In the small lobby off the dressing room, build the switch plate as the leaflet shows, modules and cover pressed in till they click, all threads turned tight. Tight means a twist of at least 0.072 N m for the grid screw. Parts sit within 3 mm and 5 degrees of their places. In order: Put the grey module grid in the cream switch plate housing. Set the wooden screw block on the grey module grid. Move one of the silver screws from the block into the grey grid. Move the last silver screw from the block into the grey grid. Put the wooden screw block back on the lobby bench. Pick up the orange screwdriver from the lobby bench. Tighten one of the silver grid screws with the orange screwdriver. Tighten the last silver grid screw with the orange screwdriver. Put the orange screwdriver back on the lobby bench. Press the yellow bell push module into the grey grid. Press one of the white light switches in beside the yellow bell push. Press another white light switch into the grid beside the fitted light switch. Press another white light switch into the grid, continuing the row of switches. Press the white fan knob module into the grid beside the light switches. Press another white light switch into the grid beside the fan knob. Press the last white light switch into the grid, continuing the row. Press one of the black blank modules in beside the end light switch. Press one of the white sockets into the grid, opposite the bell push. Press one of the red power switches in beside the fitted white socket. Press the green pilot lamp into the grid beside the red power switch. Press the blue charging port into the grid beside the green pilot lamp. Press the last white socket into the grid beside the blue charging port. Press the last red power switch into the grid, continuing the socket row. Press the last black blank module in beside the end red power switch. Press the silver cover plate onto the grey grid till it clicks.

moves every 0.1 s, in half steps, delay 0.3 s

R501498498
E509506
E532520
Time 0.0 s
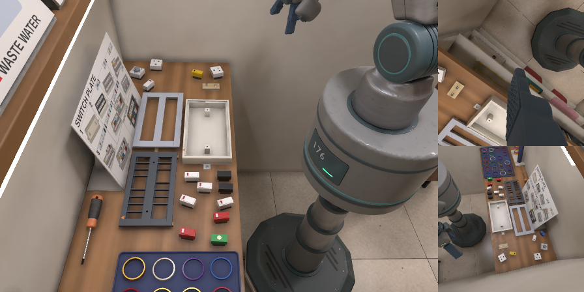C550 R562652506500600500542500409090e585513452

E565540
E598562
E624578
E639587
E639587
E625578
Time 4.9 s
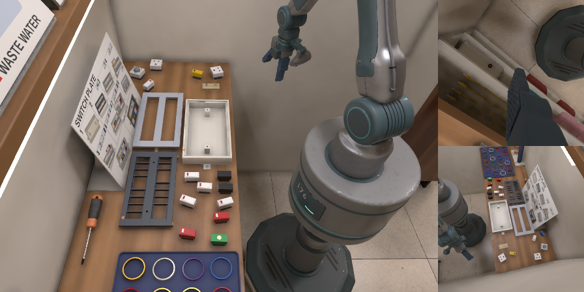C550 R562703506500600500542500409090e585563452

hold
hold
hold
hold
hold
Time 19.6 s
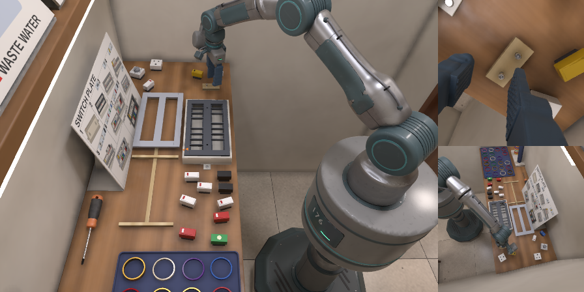C550 R497712517498600507473493596041e555606448

hold
hold
hold
R502502498
R500508500
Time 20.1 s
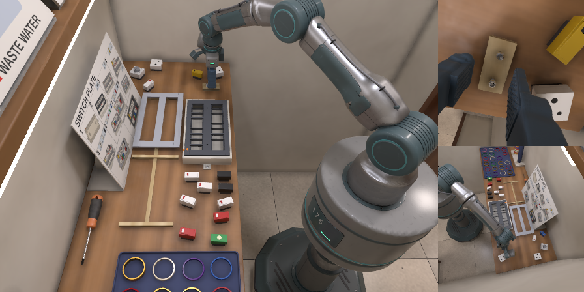C550 R497716519500600509496491600041e553609449

R500516500
R500520500
R502520498
R502516498
R504512496
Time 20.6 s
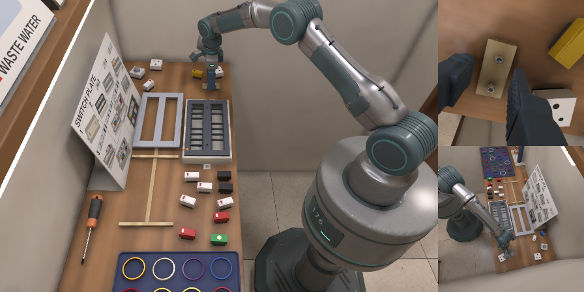C550 R496720519500600509495491600041e553612450

R504506496500500502485
hold
R502498498
hold
R502496498
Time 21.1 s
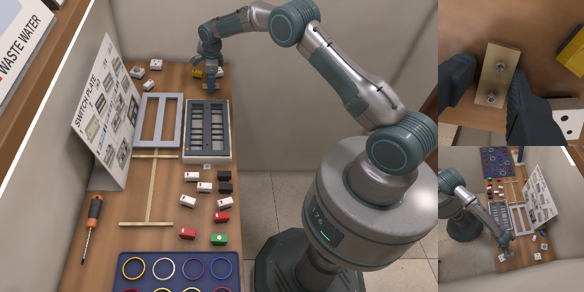C550 R496723518499600509495491600032e553613450

R502486500
R502474498500498500500
R501452486500490500500
R500436470500478500500
R498436443500460500500
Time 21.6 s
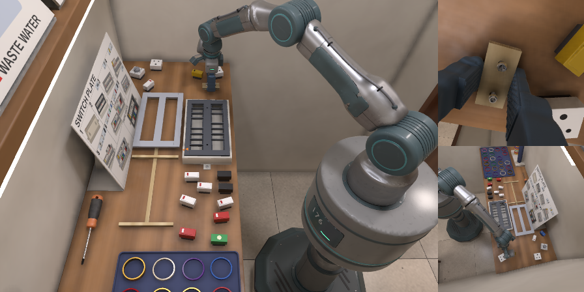C550 R496721518499600509495491599031e553612450

R496454420500444500500
R492474407500438500500
R492486401498438499500
R495494401498438499500
R494494400498438499500
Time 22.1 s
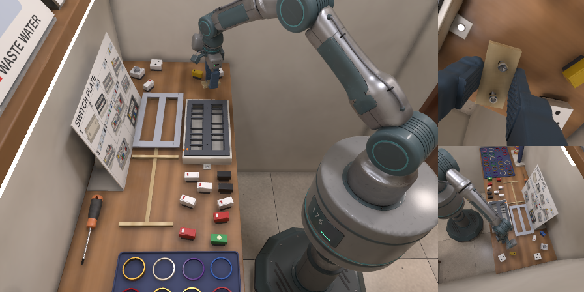C550 R495709503496599509458490590031e555594440

R494496398497438500500
R493496399497438500500
R495498399497438500500
R493496400498438501500
R495498399498438501500
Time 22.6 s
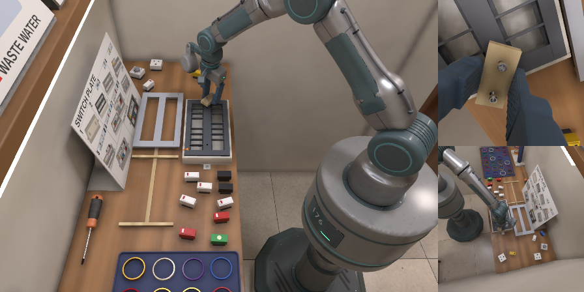C550 R493708476492600505416491553031e555583428

R496498405498440501500
R497508427500454500500
R499518454498472500500
R500518480498488500500
R502510494
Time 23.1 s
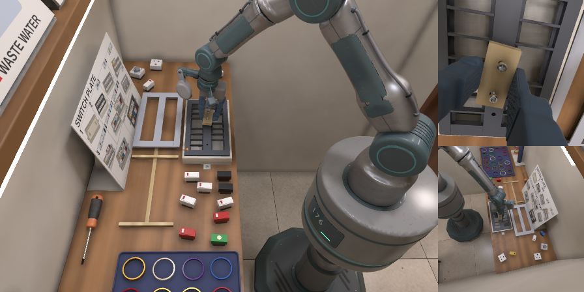C550 R491709452491600501400491503031e554577417

hold
R504498498500500500500
hold
hold
R502500498
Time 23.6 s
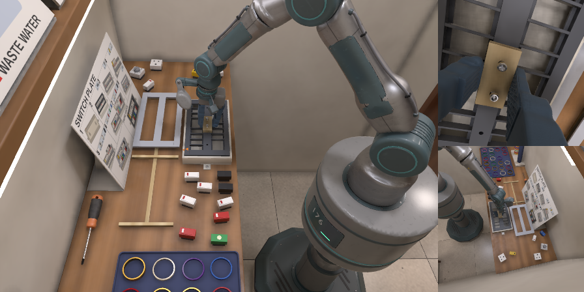C550 R491712450491600500400491498031e552578417

R502502498
hold
hold
R502500500
R502498500500500500512
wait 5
R502496498
R502494498
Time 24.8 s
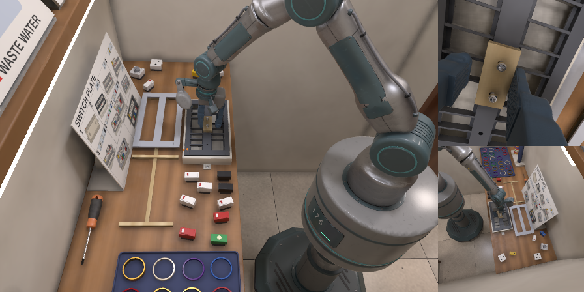C550 R491712450491600500400491498043e552578417

R500492498
R500484498
R502478500
R502474498496504500500
R504474496488514499495
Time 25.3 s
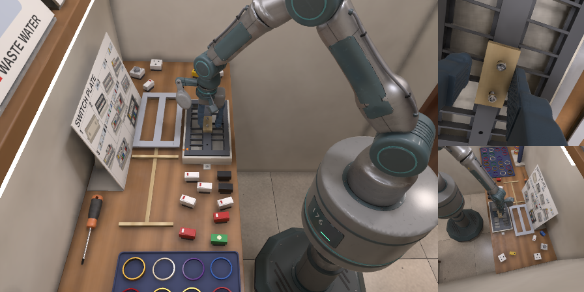C550 R490712450491600500400491498043e552577416

R504474494470532503500
R504472490452548506492
R503474488443558511500
R502476488440562518495
R503480487443564526500
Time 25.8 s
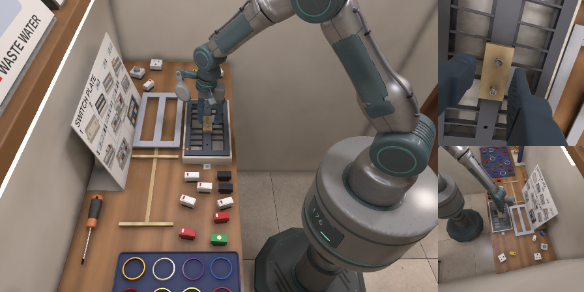C550 R491706449489599487401491515035e556577420

R500482489444566533496
R500484491450566541500
R501490494455568547496
R502496496462566550500
R501500501468566551496
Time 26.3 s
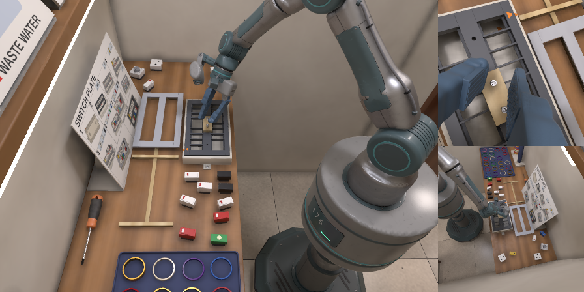C550 R490700446453577456428495569026e565578432

R501502506477562552500
R503502506484558551500
R506502506492546540500
R507502505496530526500
R506500502498514514500
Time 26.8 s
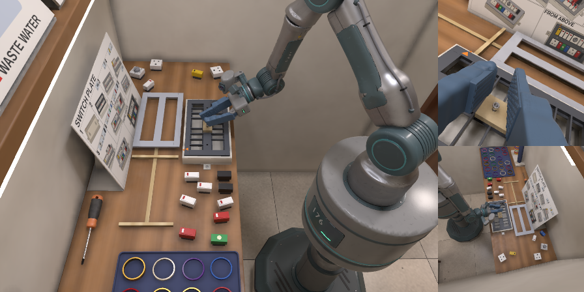C550 R490700446408534480478499598017e564588442

hold
R504498498500502502500
hold
hold
R502504498
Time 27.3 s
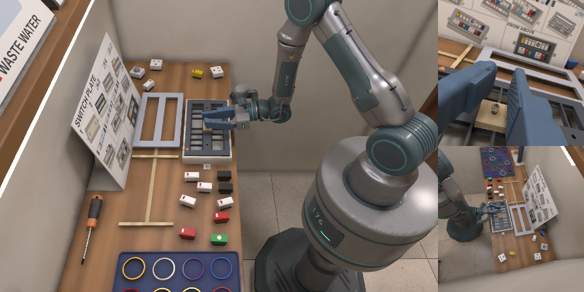C550 R490700447402517497497500600017e559595445

R504510498
R504516498
R504516500
R502512498
R502508496
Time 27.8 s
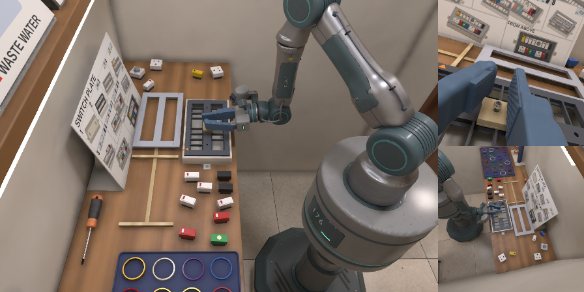C550 R491702447402517498498500600017e558597446

R502504496
hold
hold
R502496498500500500495
hold
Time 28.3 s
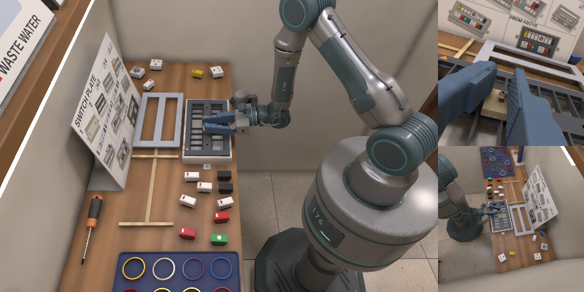C550 R491706447402517498498500600017e557600447

hold
hold
R502498500500500500496
hold
hold
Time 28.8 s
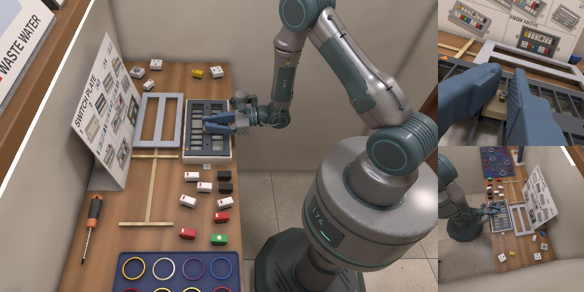C550 R491706446402517498498500600012e557600447

R504494498
R504490498
R502484500
R502480496
R502482474
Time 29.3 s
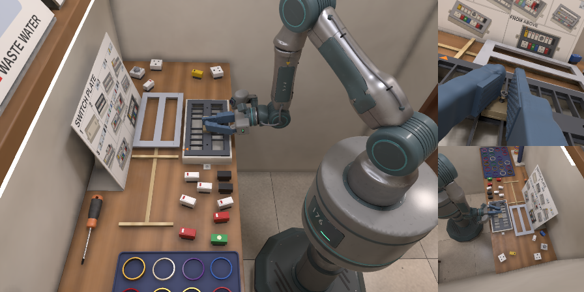C550 R491705446402518498498500600009e557599446

R502488450
R503496436
R504502436
R504506448
R502510460
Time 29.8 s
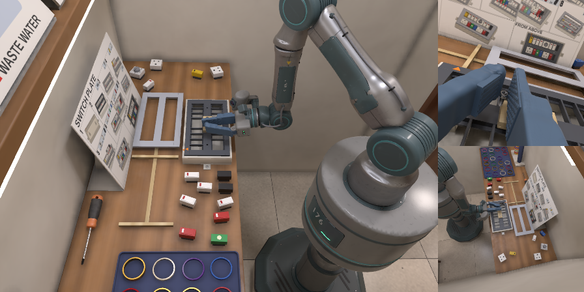C550 R491702438402518498498500600009e554596441

R502510472
R504506484
R504500492
hold
hold
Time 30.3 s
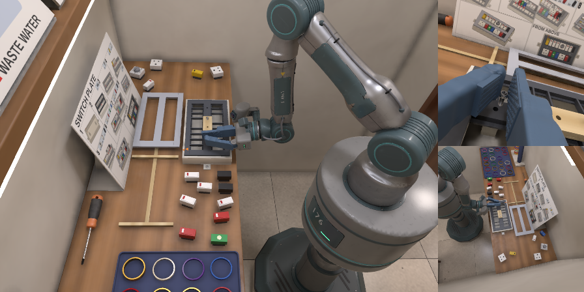C550 R491705429402518498498500600009e548600438

hold
R502500498
R502502498
hold
R502500500
R502502500
R502504500
